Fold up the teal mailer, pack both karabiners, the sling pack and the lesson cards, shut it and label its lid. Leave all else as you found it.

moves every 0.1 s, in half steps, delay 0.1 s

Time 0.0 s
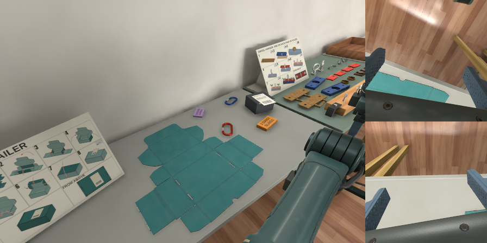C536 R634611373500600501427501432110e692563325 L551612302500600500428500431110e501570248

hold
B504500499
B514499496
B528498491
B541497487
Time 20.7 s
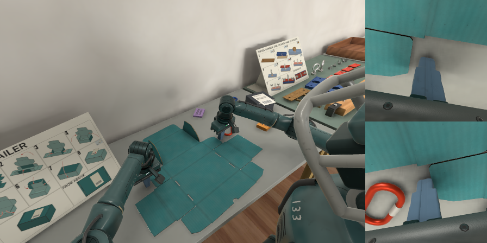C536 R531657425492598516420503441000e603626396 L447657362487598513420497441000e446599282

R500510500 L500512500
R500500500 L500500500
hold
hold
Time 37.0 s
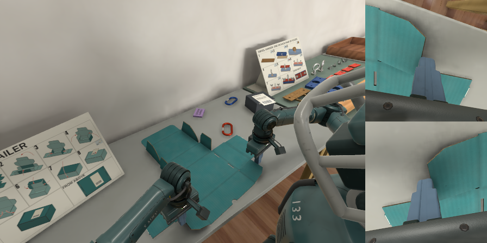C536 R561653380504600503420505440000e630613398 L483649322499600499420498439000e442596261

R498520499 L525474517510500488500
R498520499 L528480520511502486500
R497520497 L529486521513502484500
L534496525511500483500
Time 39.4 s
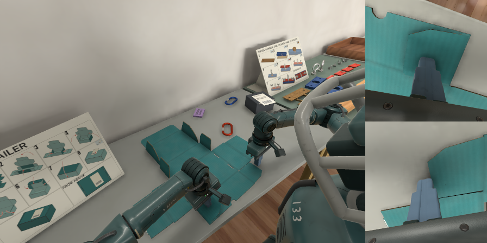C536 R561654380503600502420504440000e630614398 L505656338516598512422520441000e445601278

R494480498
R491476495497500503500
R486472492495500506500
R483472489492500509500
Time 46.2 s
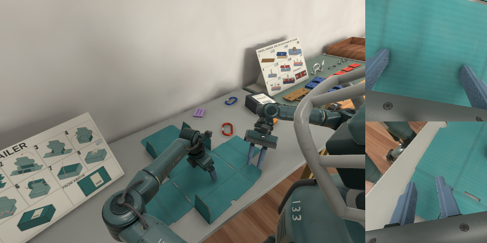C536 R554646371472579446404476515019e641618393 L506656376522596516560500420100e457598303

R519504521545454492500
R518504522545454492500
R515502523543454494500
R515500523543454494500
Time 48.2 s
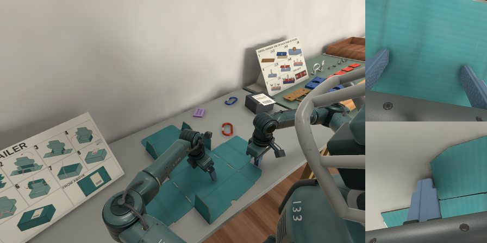C536 R562657381503600503420504440000e632613398 L506657376522596517560500420100e457598303

L500528500
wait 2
R499502502 L500530500
R497506500 L500532500
R494506498
R491504495
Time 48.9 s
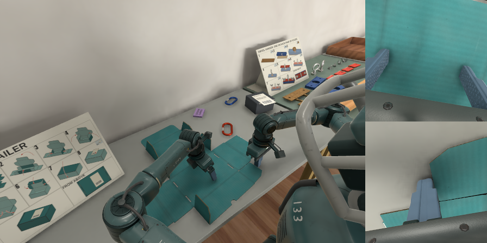C536 R562657380503600503420504440000e632613398 L506657376522596517560500420100e457599303

R490502497
R499502502
R500500503 L500532500
hold
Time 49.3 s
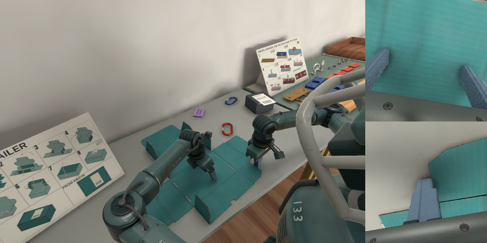C536 R562657380503600503420504440000e631614398 L506657376522596517560500420100e457599303

hold
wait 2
R497502503
R495500503498502499500
R492500504
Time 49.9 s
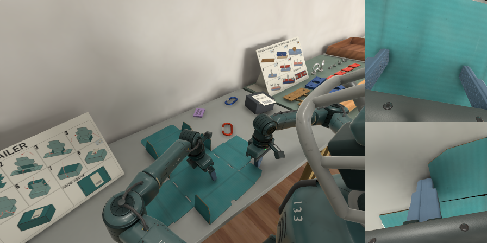C536 R561657380503600502420504440000e631614398 L506657376522596517560500420100e457599302

R489500501
R497502503
hold
hold
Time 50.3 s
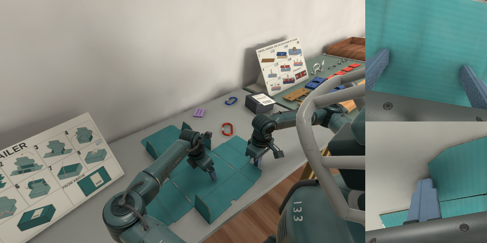C536 R561657380504600502420504441000e631614398 L506657376522596517560500420100e457599303

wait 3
R493500502499500502500
R489498501
R487492500
R487486500
R487482500
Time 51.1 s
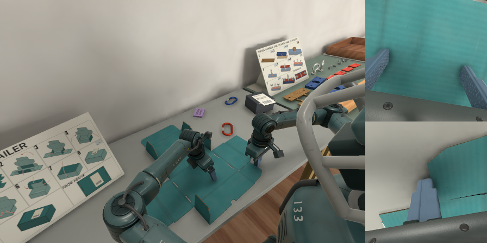C536 R561657380504600502420504441000e630614398 L506657376522596517560500420100e457599303

R486480499
R486480499
R484480497499500504500
R483476496497502507500
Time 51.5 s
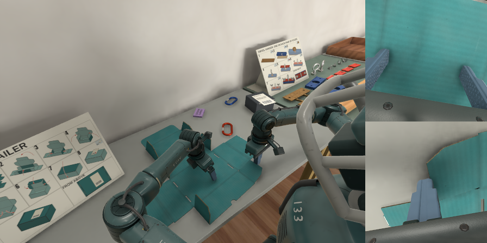C536 R560652380504600502420504440000e628612399 L506657376522596517560500420100e457599303

R479474494495502509500
R475474490493500512500
R472476487492500514500
R470480486490500515500
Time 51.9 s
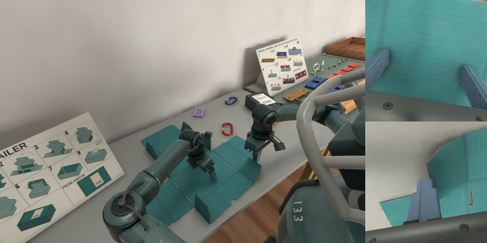C536 R557646378498600498420497440000e627610399 L506657376522596517560500420100e457599303

R467486484489500517500
R469496481489500514500
R468502479490502512500
R465510477492502509500
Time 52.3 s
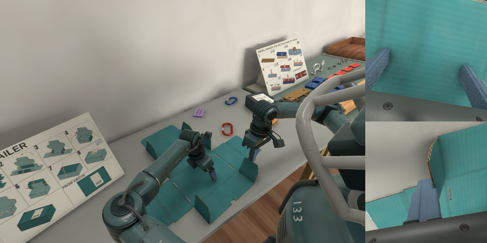C536 R552643374489599492421486441000e626611399 L506657376523596517560500420100e457599302

R462516474495500506500
R462522474
R463524476497500503500
R466530478
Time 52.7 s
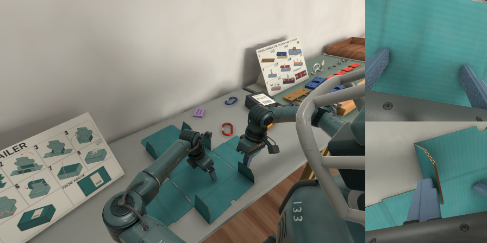C536 R543646368484598488421480442000e618614400 L506657376523596517560500420100e457599302

R471534479
R477534484
R483532489
R488528496
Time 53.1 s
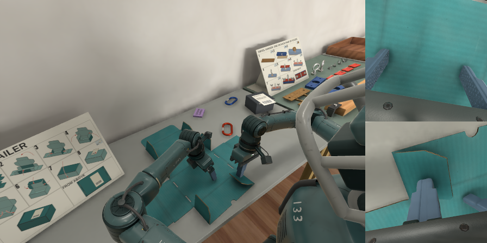C536 R538653364483598488421479442000e613618399 L506657376523596517560500420100e457599302

R493524499
R497516500
hold
R499508502
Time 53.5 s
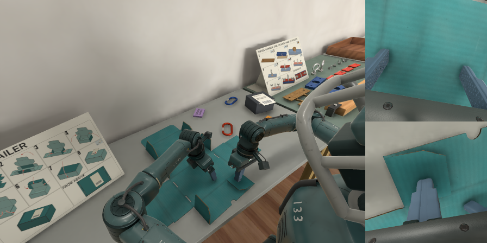C536 R537656363483598488421479442000e613620399 L506657376522596517560500420100e457599303

L500534500
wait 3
R499506502
R500498503
R503488505
R510476510
R516468515
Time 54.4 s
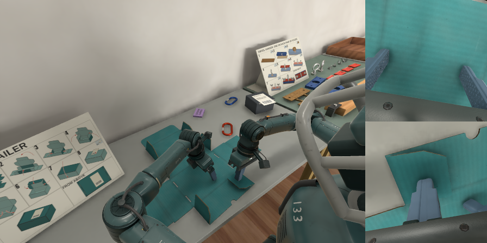C536 R537654363483598488421479442000e613619399 L506657376523596517560500420100e457599302

R525464523e526472503
R533464529501500496500
R538464533503500493500
R536464532505504491540
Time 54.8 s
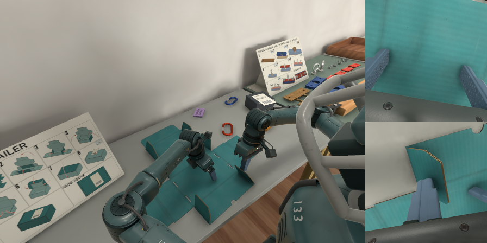C536 R544645369485598489421481442000e620613400 L506657376522596517560500420100e457599303

R524454522491524498540
R507446508477546507540
R500460497463552508540
R498482493455546505540
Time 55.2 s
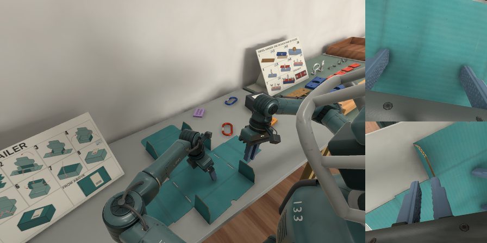C536 R548635371480596483411475463020e625609400 L506657376522596517560500420100e457599303

R498498493449542503540
R498502493449540503540
R497502495451540504540
R497502495451540504540
